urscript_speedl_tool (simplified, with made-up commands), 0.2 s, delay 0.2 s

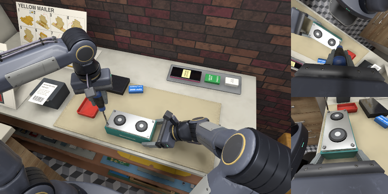R -14 715 372, -77 58 26, 32 0 95, 90. L -174 516 392, 0 100 0, -99 0 -16, 29. Base. Camera 1542, -3 79 61, 100 4 0

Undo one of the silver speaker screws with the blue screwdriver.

right: speedl(in_tool([0.000, 0.000, 0.000, 0.00, 0.00, 0.00]), a=5)
right: rq_move(70)
left: speedl(in_tool([0.005, -0.002, 0.001, 0.00, 0.00, 1.97]), a=5)
left: rq_move(254)
set_base([0.000, 0.000, 0.00])
